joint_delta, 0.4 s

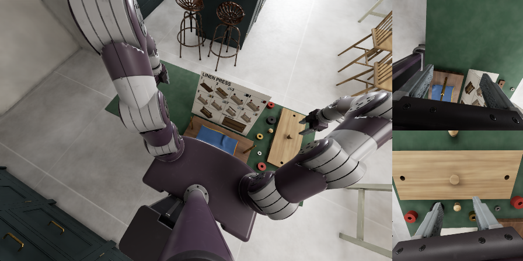R joints 23 48 13 75 0 44 -123, 506 -378 184, -1 0 -100, -98 -18 1, 59. L joints 39 7 16 118 0 39 -128, 306 383 310, 0 0 -100, 100 1 0, 92. Torso joints 806. Base. Camera -8 25 856, 32 16 -93, 45 -89 0

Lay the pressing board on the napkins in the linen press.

R519610505421499461482498 B500500500
